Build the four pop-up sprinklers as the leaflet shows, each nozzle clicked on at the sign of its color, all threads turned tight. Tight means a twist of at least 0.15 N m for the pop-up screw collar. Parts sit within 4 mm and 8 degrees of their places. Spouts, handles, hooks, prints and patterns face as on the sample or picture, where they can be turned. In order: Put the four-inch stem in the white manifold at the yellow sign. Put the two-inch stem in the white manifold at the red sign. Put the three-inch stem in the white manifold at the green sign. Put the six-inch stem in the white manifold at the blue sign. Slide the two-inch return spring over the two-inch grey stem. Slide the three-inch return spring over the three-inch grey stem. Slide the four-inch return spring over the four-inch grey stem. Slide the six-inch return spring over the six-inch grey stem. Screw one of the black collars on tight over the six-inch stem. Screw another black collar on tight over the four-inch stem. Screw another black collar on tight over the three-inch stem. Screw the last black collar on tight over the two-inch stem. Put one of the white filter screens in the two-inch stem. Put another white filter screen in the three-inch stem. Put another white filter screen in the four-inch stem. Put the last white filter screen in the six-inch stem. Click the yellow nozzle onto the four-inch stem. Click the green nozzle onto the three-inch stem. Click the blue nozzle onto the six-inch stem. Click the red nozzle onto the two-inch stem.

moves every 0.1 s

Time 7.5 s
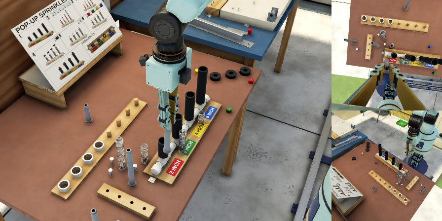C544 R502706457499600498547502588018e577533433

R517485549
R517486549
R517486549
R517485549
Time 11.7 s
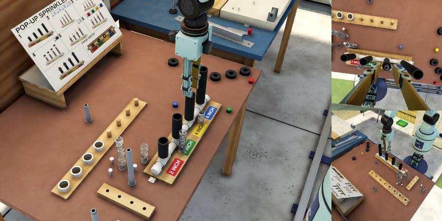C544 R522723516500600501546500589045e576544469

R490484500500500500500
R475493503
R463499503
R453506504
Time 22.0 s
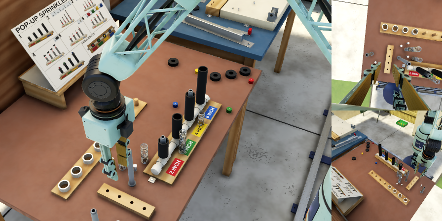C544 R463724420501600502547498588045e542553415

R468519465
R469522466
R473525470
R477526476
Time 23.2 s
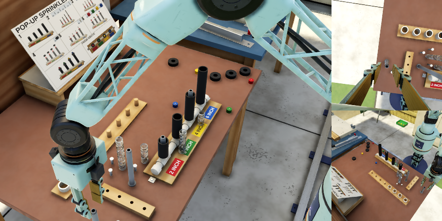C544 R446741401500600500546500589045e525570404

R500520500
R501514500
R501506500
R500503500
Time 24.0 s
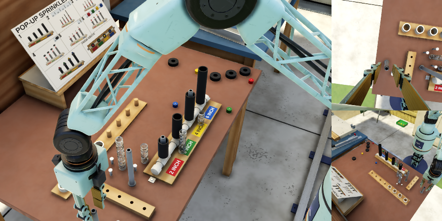C544 R446748401500600500546500589040e522573404

hold
hold
hold
hold
hold
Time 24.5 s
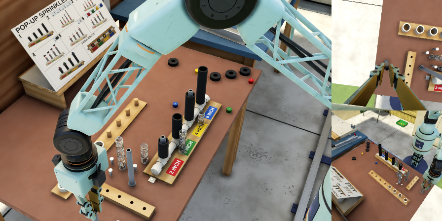C544 R446748401500600500546500589018e522573404

R501491501500500500497
R504482504
R512474513
R519471523
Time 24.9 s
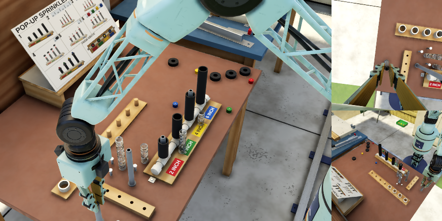C544 R449740405500600500546500589017e527568406

R526470530
R530472533
R531474535
R531475536
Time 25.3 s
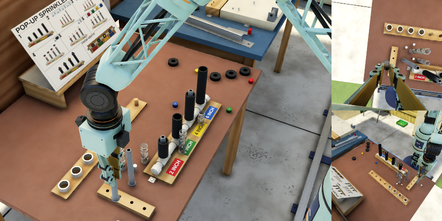C544 R462727420499600500546501589017e539555414

R532476537
R532477537
R532478538
R531479538
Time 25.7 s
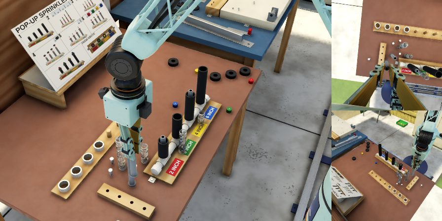C544 R476717436498600499546501589017e553545423

R531480539
R531480540
R531482541
R530484542
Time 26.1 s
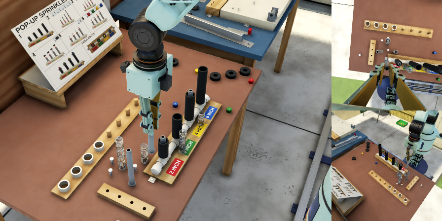C544 R490709454499600499546501589017e566538431

R528485544
R526486545
R526488545
R525490546
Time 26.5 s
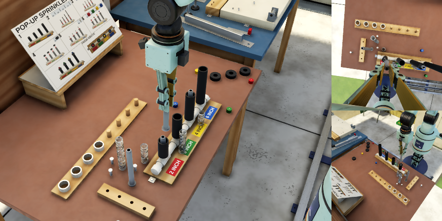C544 R502703474499600499546502589017e576534439

R523494547
R521498544
R516504533
R509510522
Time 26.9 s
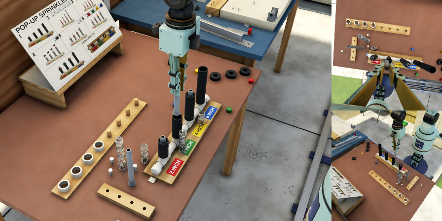C544 R510703490499600499546502589017e581534448

R503514511
R501515503
R500509500
R500502500501500500500
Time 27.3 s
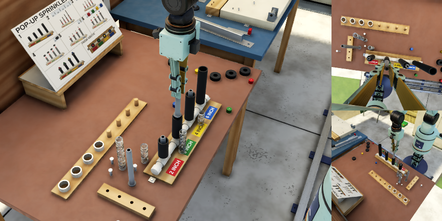C544 R510708492500600500546500589017e578536450

hold
hold
R499505500
R500509500
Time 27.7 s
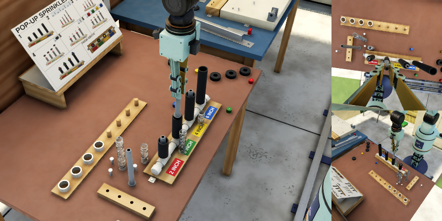C544 R510709492500600500546500589017e578536451

R500513500
R500516500
R500524500
R499531500
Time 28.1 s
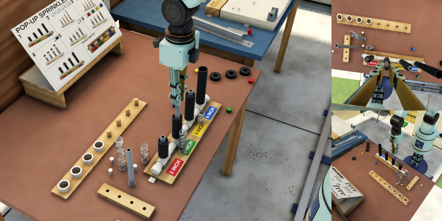C544 R510718492500600500546500589017e573539453

R500535500
R500533500
R501526500
R500517500
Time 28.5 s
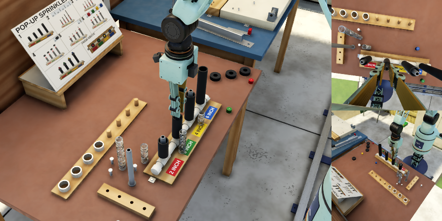C544 R510731492500600500546500589017e565546459

R500510500
R500506500
hold
R500501500500500500521
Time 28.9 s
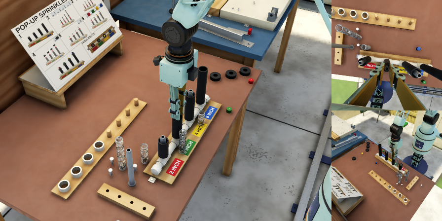C544 R510733492500600500546500589017e563548460

hold
hold
hold
hold
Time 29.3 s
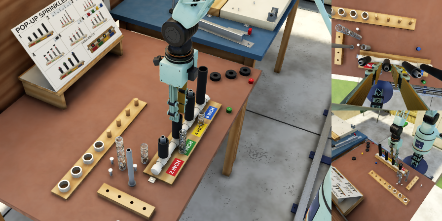C544 R510733492500600500546500589039e563548460

hold
hold
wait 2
R500490500
R500481499500500500506
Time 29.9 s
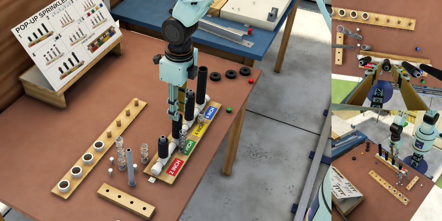C544 R510731492500600500546500589039e564547459

R499476496
R494477494
R486478485500500500500
R477479475
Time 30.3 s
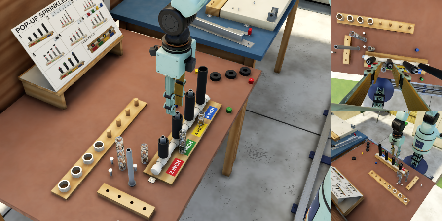C544 R506720487499600500547500588045e569542453

R472485468
R469489465
R468493464
R468496463
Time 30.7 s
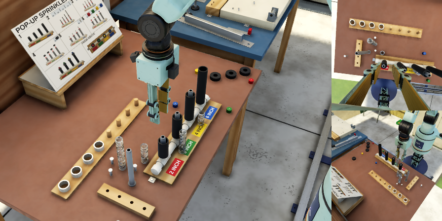C544 R492716471500600501547499588045e564541443

R467499464
R468502463
R468504463
R468505464
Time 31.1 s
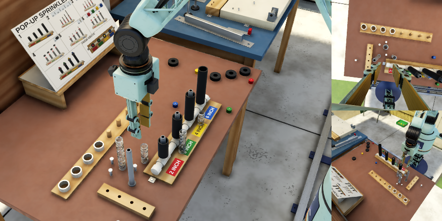C544 R478716455501600501547498588045e556545434

R473509469
R478513475
R487514485
R494512494
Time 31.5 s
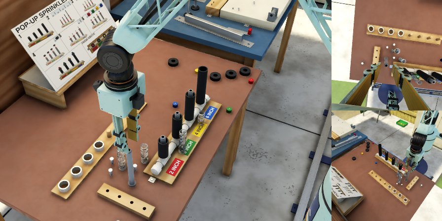C544 R470721446501600501546499589045e548549429

R499508499
R500503500
hold
hold
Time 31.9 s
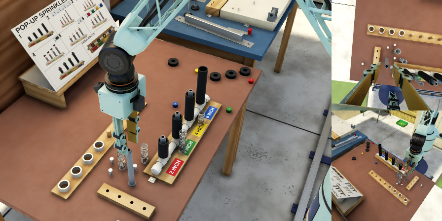C544 R470723446500600500546500589045e548550429

R500509500
R500517500
R500519500
R500514500
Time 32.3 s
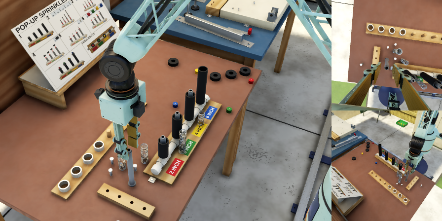C544 R470729446500600500546500589045e544553430

R500507500
hold
hold
R500500500500500500471
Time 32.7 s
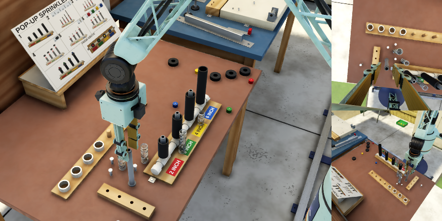C544 R470730446500600500546500589045e543554430

hold
hold
hold
hold
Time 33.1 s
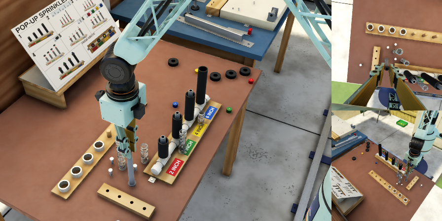C544 R470730446500600500546500589018e543554430

hold
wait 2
R501490501
R503478504
R508466513
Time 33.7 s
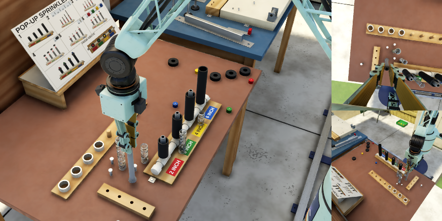C544 R471724447499600500546500589018e546551430

R512461522
R516461529
R519462532
R520465534
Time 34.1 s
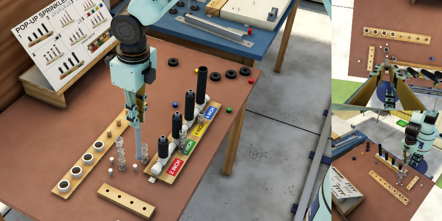C544 R478707460499600500546501589018e560542434

R521467535
R522469537
R523471538
R525472538
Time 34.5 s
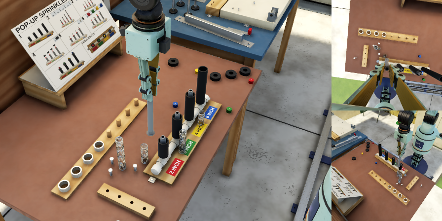C544 R488693476499600499546501589018e573536439

R526475539
R527477541
R528479541
R529482541
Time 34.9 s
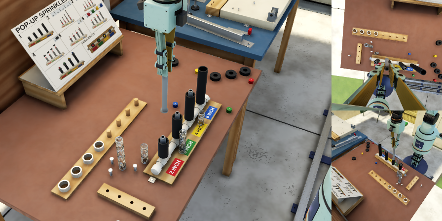C544 R500683493498600499546502589018e584532444

R529484541
R530484542
R531484541
R531485541
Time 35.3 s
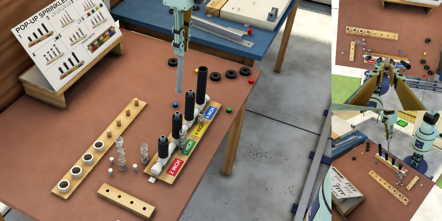C544 R514675511498600499546502589018e593529449

R531485541
R531485541
R531485541
R529488540
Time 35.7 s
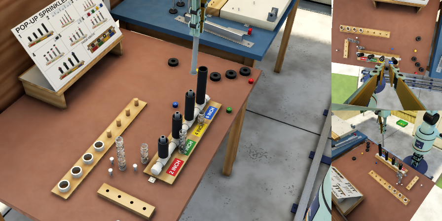C544 R527669529498600499546502589018e600529455

R527492536
R520499527
R513507517
R506512508
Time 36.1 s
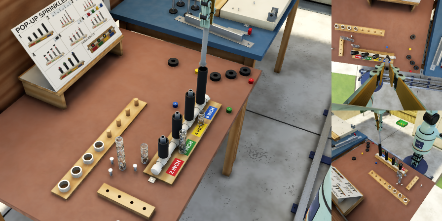C544 R535669539499600499547501589018e603529460

R501514503
R500509500
hold
hold
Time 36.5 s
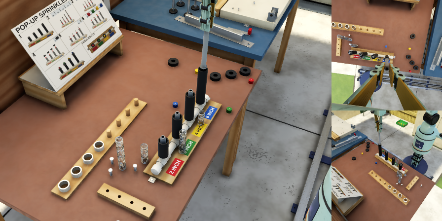C544 R535672539500600500546500589018e602530461

R499500500
hold
hold
R500504500
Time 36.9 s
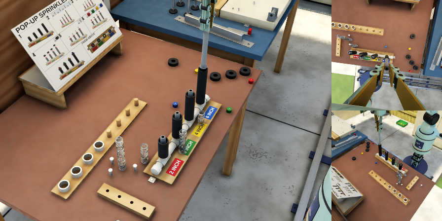C544 R535672539500600500546500589018e602530461

R500510500
R500517500
R500522500
R500532500
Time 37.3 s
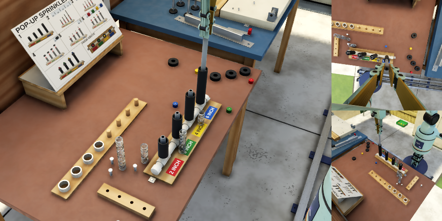C544 R535681539500600500546500589018e600532463

R500540500
R500544500
R500544500
R500544500
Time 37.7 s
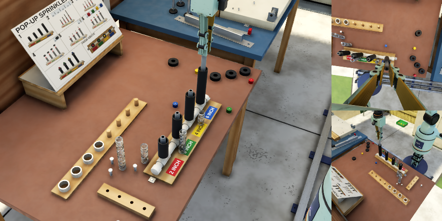C544 R535700539500600500546500589018e593537471

R500542500
R500533499
R500524500
R501515500
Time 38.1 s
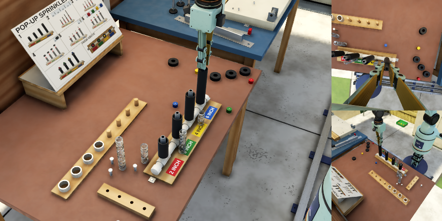C544 R535714539500600500546500589018e587543478

R501508500
R500503499
R500500500501500500521
hold
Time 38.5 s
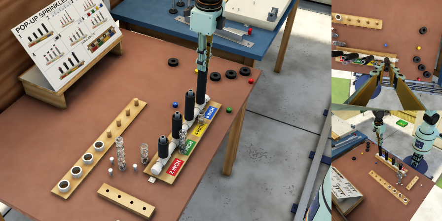C544 R535715539500600501547500589018e587544479

hold
hold
hold
hold
